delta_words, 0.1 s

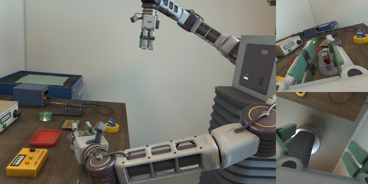R 41 50 1082, 0 100 0, -8 0 100, 112. L -155 318 697, -45 -2 89, 89 -1 45, 30. Camera 389, 2 23 97, 100 -10 0

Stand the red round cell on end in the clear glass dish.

R tipaway 0 L right 5 up 17 near 9 tipaway 0 open 30
